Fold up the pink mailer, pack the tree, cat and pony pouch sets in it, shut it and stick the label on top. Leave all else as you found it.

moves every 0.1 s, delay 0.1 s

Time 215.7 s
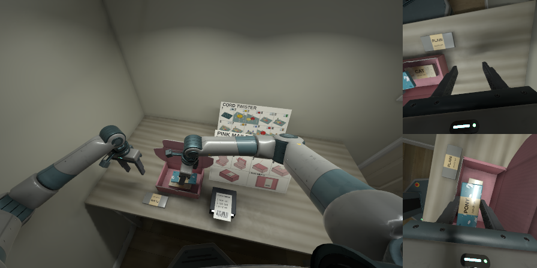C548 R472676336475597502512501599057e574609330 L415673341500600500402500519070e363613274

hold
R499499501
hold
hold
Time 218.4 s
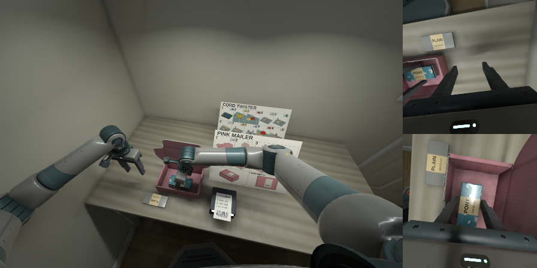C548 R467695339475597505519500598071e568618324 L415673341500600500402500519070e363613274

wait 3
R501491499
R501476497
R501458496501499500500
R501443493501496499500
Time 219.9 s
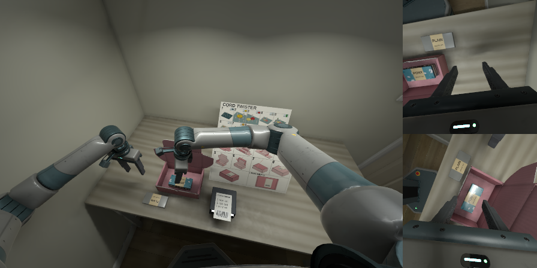C548 R470662333479598501486496599070e569599335 L415673341500600500402500519070e363613274

R508461498502476496500
R508461502502476496500
R508461505502476496500
R508461506502475496500
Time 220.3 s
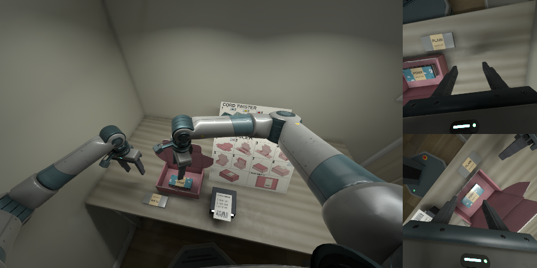C548 R472650332483599498460495591070e568589340 L415673341500600500402500519070e363613274

R508461507502475496500
R508461507502476496500
R508463509502476496500
R508466511503476496500
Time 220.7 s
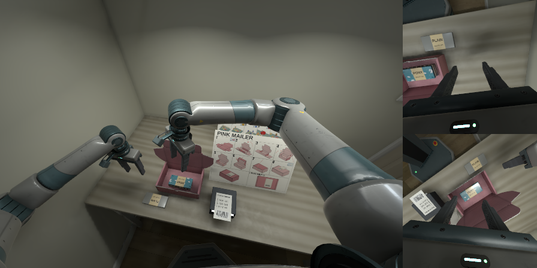C548 R474638334488599497436495577070e567578343 L415673341500600500402500519070e363613274

R509473516503476496500 L506502499500500498500
R509482523503476496500 L516507498499500494500
R509491529502476496500 L529514497498500489500
R509496534502475496500 L541520497497500484500
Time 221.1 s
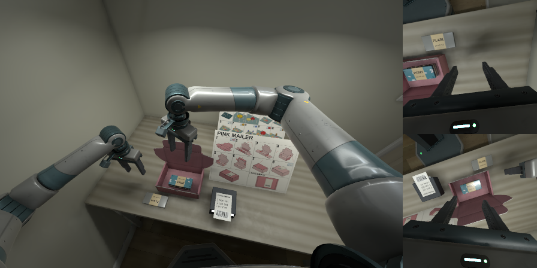C548 R476629339493600497418496557070e566570345 L416674341502600500402502519070e363613274

R509500536502475496500 L545524497497500483500
R509501537503476497500 L542526497497501484500
R508506532503479497500 L532526497498501488500
R507512523502485498500 L519525498499500492500
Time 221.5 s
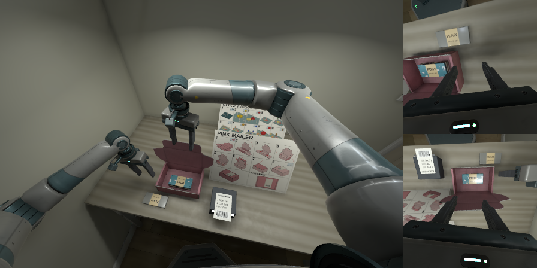C548 R479629350498600498406499533070e565566345 L429681340519598496404519519070e368619273

R505515514502490498500 L509520498
L503512499
R501505502501498500500 L501505499500500500500
hold
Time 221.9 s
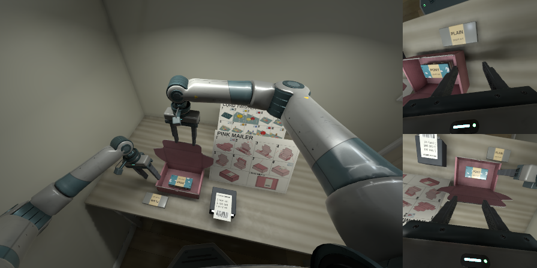C548 R480633357501600500402501520070e564567345 L433688340526596495405527519070e370623272

hold
hold
R502505500
R503510498
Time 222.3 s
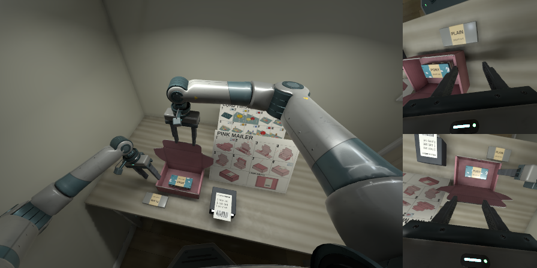C548 R480633357500600500402500519070e564567345 L433688341527596495406528519070e370623272

R501511490
R499509481
R497510474
R496515471
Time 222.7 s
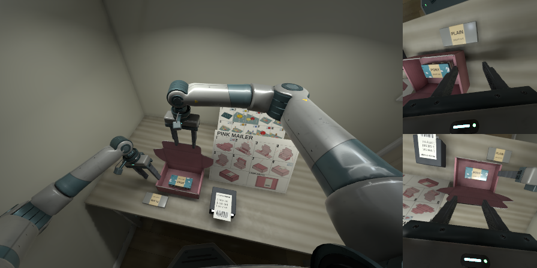C548 R480635354500600501402500519070e564569345 L433688341527596495406528519070e370623272

R496520470
R496526471
R497533475
R498540480
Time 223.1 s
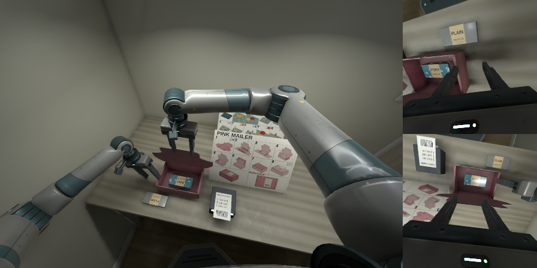C547 R478637346500600501402500519070e562570346 L433688342527596495406527518070e370623273

R500542487
R500535491
R501532497
R503532502
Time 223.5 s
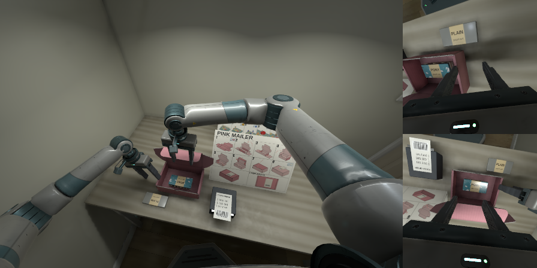C548 R477649341500600500402500519070e562578344 L433688341527596494406528519070e370623272

R504530509
R504527511
R502516499
R500504482
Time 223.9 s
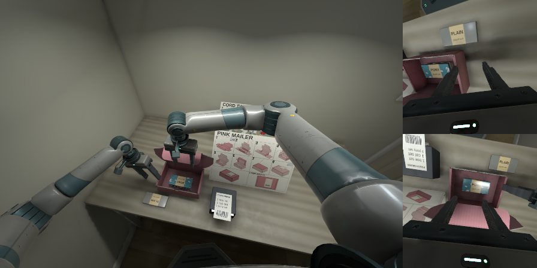C548 R478658343500600500402500519070e562583342 L433688341527596495406528519070e370623272

R507497468500500501500
R520497464501500503500 L500500499
R538501471501500505500 L500488499
R553505480501500506500 L498474501
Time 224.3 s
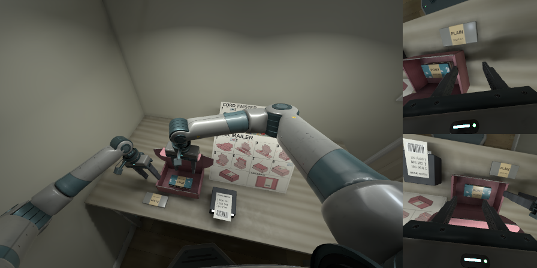C548 R479659336499600500402499519070e565585342 L433688341527596495406528519070e370623272

R563507487501500507500 L488460510501499503500
R567508489501500508500 L476455520501499503500
R568509489501500508500 L465455529501500504500
R567509491501500508500 L461458535
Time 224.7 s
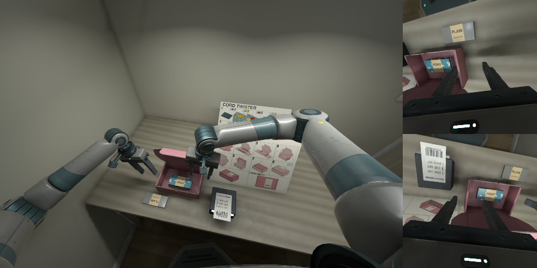C548 R499661330490600502402490519070e586587337 L429677344524597496405525518070e368619274

R567509496501500507500 L467463542500500503500
R564508504501500507500e576491458 L478469548500500503500
R553504522501500505500e557485468 L493479547
R539501539501500504500e536483480 L503487541
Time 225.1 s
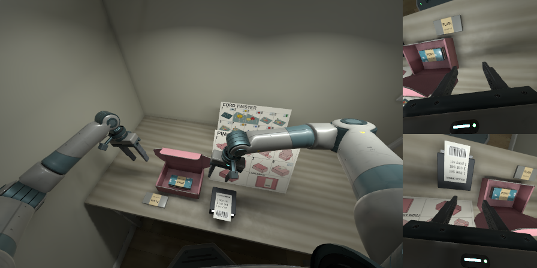C548 R520664330482598503403482519070e613587325 L419666358522598495404522518070e367611282

R523498547e515485494 L506494527
R512496543
R505496528
R502497514
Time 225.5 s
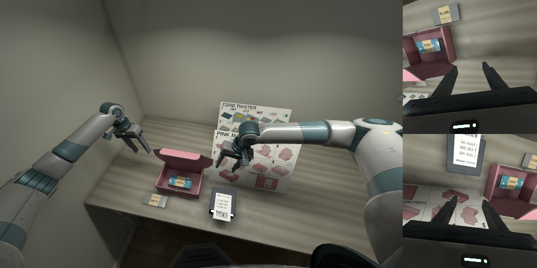C548 R527664342479598504404479519070e622582320 L419664366521598495404521518070e372608291

hold
hold
hold
hold
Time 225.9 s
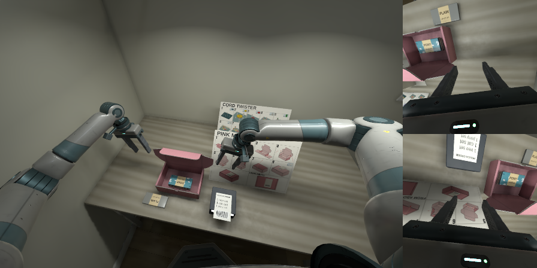C548 R528663346480598504404479519070e622581321 L420663366521598496404521519070e372608291

hold
hold
R499500498
hold
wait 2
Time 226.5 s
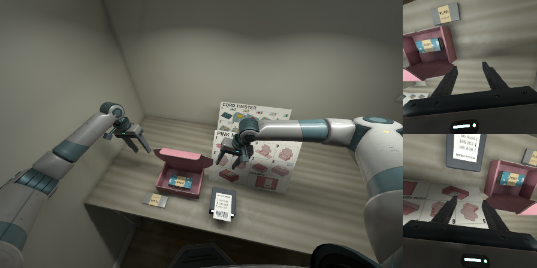C548 R528664346480598504404479519070e622581321 L420664366521598496404521519070e372608291

R494499504 L505499502
R490498507 L510499503
R487498507 L513499502
R488499503 L512499498
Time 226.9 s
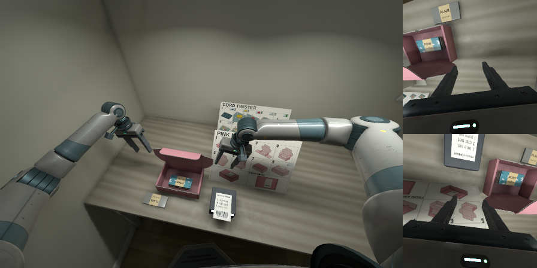C548 R526664347480598504404479519070e621581322 L421663367521598496404521519070e373609292

R491499500
R495499498 L505499495
R495499493 L503499492
R493499488 L503499487
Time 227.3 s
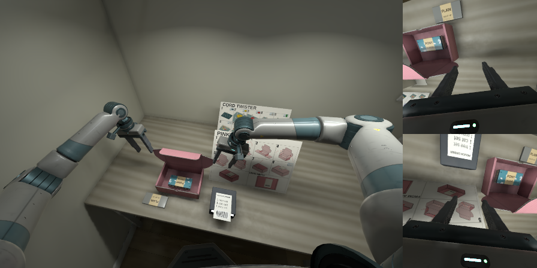C548 R524664348480598504404480519069e618582323 L423663367520598496404520518069e374609293

R490500483 L504500481
R487500480 L506500477
R483500480 L509500475
R479501480500499502500 L513501474500500497500
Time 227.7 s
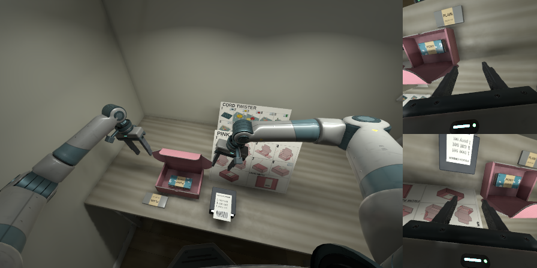C548 R522664343481598504404480519069e617582324 L423664362520598496404520518069e372610289

R476503484501499505500 L518503476499500495500
R474507486501500507500 L520506478499500492500
R473509491502500509500 L523509481498500491500
R472510495502500511500 L525510484498500489500
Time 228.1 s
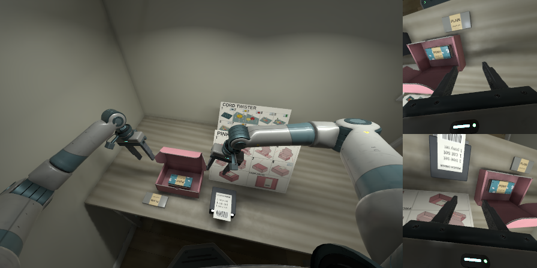C548 R515665338476597505405475518070e615586325 L428664355525597496405525518070e370612285

R472509499502500511500 L527509488497500489500
R474508503502500511500 L528508492498500489500
R476507508502500510500 L527506498498500490500
R480506511502500508500e494508500 L524506502499500492500
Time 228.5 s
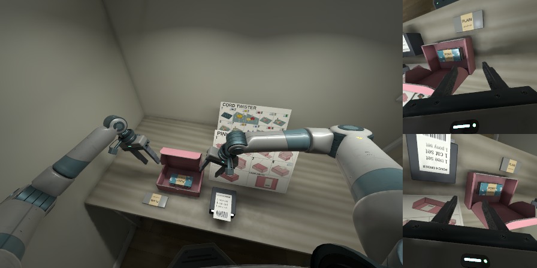C548 R506667338465593507408464518070e613591323 L436667351536593493409537518070e371617282

R486504509502500506500 L517504503499500495500
R495501505501500503500 L507501502
R511495497500500498500 L489495502501500503500
R527487492499500493500 L473487503502500507500
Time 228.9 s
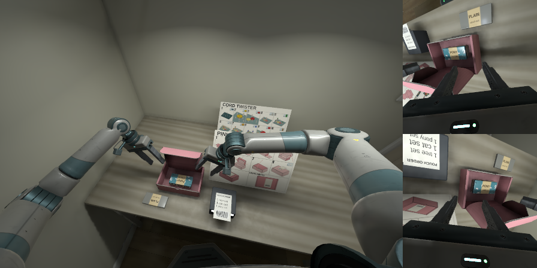C548 R502669341459591508411458517070e612593323 L441669352541591492411542517070e374619282

R540473490498500489500 L460474507502500511500
R544462492497501488500 L457462510502499512500
R539459501496506489500 L466459516500495511500
R529465511495512492500 L479464521498489509500
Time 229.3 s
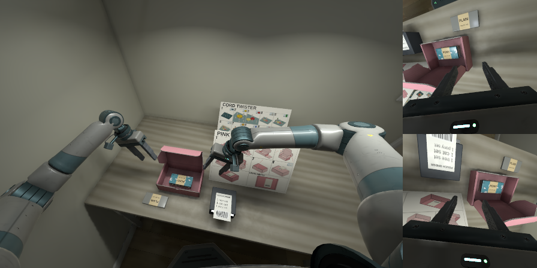C548 R511663339467594507408466518070e617587322 L431663354533594494408534518070e370614284

R516476522494517495500 L495476525496483506500
R507486528493521498500 L506486528495479504500
R501492532493523500500 L513493529494476503500
R496496531493524501500 L517496527494475502500
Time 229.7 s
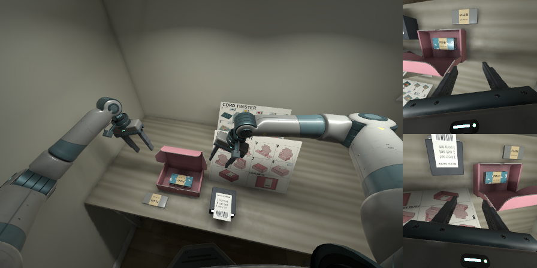C548 R518654345475597505411475537070e618580324 L427653363526596495403526499070e372608291

R487502524494525501500e482503511 L523502517494475502500
R476508515494524501500 L529508504494476502500
R464514504495521501500 L535514489495479501500
R457517496496517501500 L538517479496483501500
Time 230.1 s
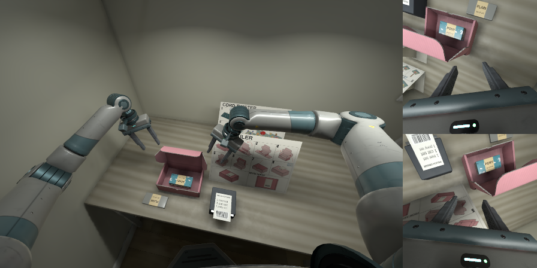C548 R515654352475597504422477558070e613581326 L433654368525597495406523475070e379609297

R458513492498511501500 L536513477497489500500
R463507493499507501500 L532507480498494500500
R469503496 L528502486499497500500
R474500500 L525500490500499500500
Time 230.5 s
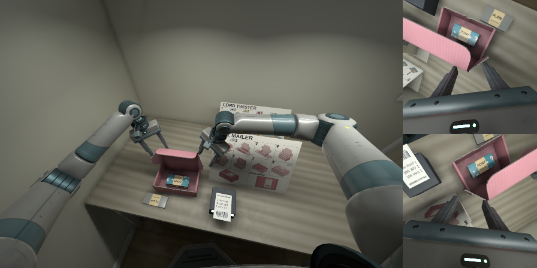C548 R502659351475597505433479571070e603586331 L445659362525597495411521459070e384615296

R477499504501495500500 L524499495501504499500
R481498507503489499500 L522498498503511499500
R483497508505483499500 L520497500505517499500
R486497508506479499500 L517497502506521499500
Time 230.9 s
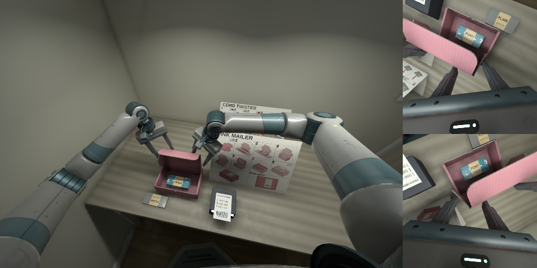C548 R494659353475597504429479567071e595587334 L453659361525597495409522465070e388617297

R489497507506480500500 L514497502505520498500
R492497506505483500500 L511497502504517498500
R495497504503489500500 L507498500503511499500
L504498499502506499500
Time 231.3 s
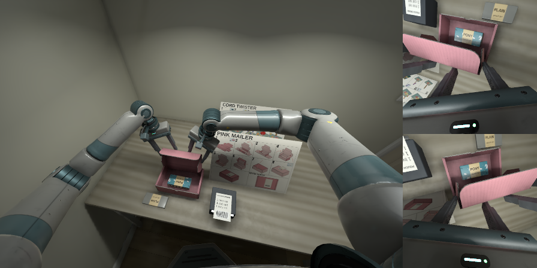C548 R491659355475597505416476549071e591585336 L456658361525597495404524485071e390616299

L502498499
R499498499
hold
hold
R498503490 L500503490
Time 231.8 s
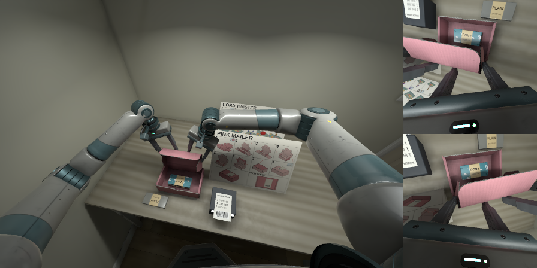C548 R491658355475597504415476546071e590585336 L457658362525597495404524489071e390615300

R497507482 L499508481
R496512474500499501500 L497514473
R495515472 L497517471
R495519472 L496520472
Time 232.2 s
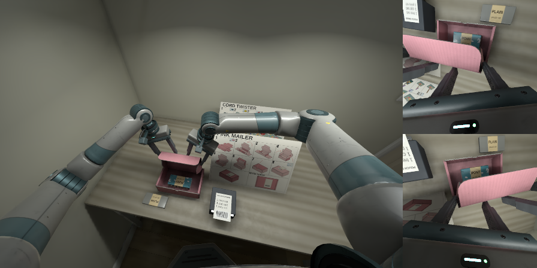C548 R490661351475597504414476546071e590586336 L456660357525597496404525489071e388617297

R495521473 L496522474499499500500
R495523476 L496524476
R496525478 L496525478
R497526481 L497526480
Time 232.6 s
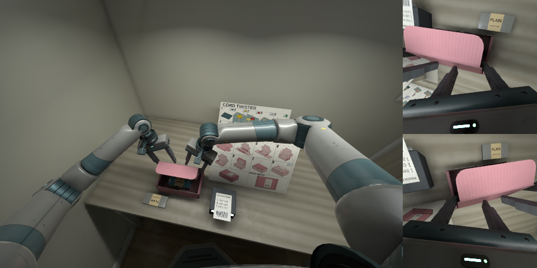C548 R488667343475597504414476545071e590591334 L455667349525597495404525488070e384621290

R497525483 L498525483
R498518488 L499519488
R499510493
hold
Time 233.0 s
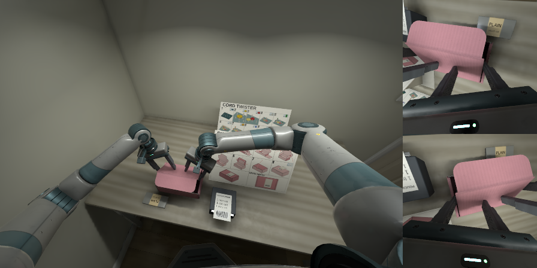C548 R488674338475597504414475545071e589597332 L454674345526597495404525488071e383625285

L500501499500500500500
hold
hold
hold
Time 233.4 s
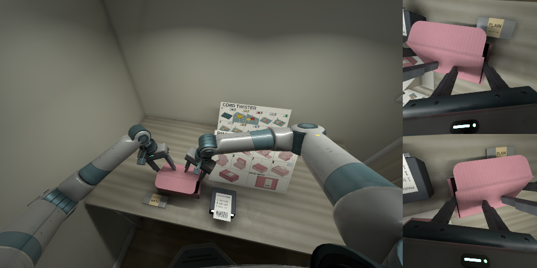C548 R487675338474597504414475545071e589598332 L454675344526597495404525488071e382625284

R507501497 L492497497
R513502497501499500500e512497498 L484496495e486493495
R513504500503494502500 L483495494
R509506506506487504500 L488495496
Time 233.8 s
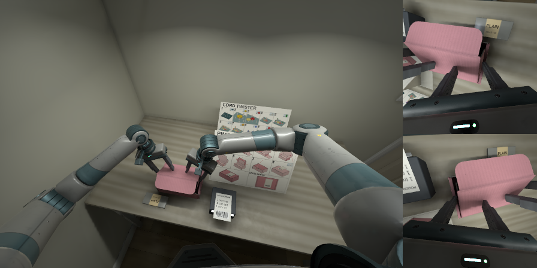C548 R489675337474597505414475545071e590598331 L451675343526597495404525488070e381625283

R503508511507482505500 L494496499
R501510514508480506500 L496494499
R501514515507483505500 L496485494502502501500
R501516515505487504500 L495473486504504502500
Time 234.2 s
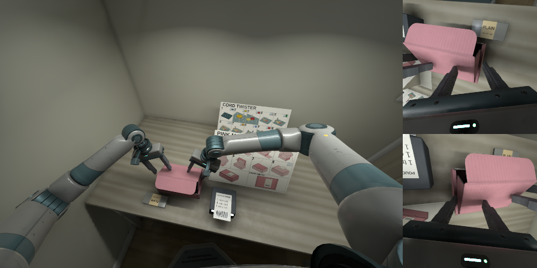C548 R491677341469595506410468530070e595596331 L449673343526597495404525488070e378623282

R502516512503492502500 L496466472508507505500
R502513509 L498466459510509507500
L504473446511511509500
L511482440512512511500e488492495
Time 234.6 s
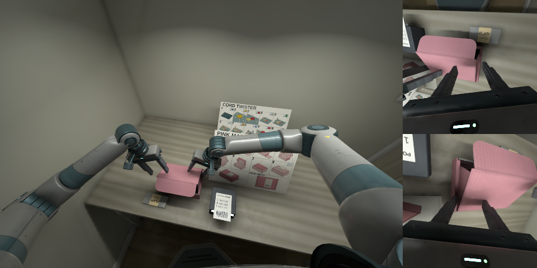C548 R491682345464593506409463517070e596597329 L448664335520598502402520497070e373620280

L524495441511512512500e499493508
L534507447511512512500e512493523
L543519456508511510500e527502530
L545525466507509508500e538514526
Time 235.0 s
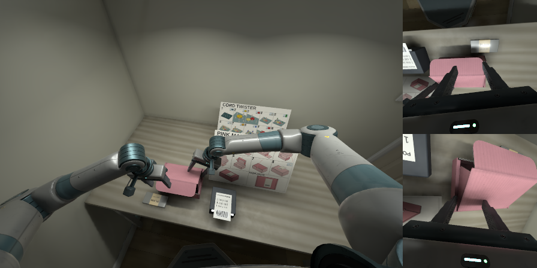C548 R491682346464593506409463517070e596597330 L455662317508599513401507512070e372618281

L542529481504506505500e539520518
L535530495
L524529508
L515527515
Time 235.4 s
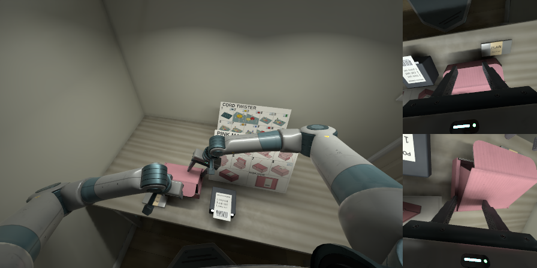C548 R490681346464593506409463517070e596597330 L467671312503598517402500518070e383623288

L508524520
L506521522
R501504501 L505516524
R501504501501500498500 L505511523
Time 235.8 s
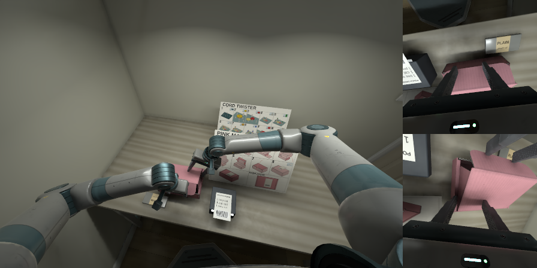C548 R490681346464593506409463517070e596597330 L470678317503599517402500518070e387626288

R501506501500500494500 L503506517
R500508501499500488500 L502503508
R499510500497500484500 L499500496
R499510499497500483500 L497498487
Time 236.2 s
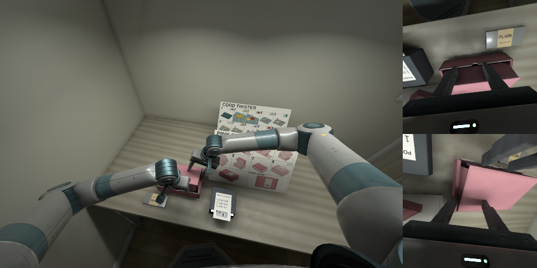C548 R490682346470595506406470518070e593596331 L471681322503599517402500518070e388625289

R499510499497500484500 L496496479
R500509499498500486500 L495494473
R500509499498500487500 L495489473
R501509499498500488500 L495484475
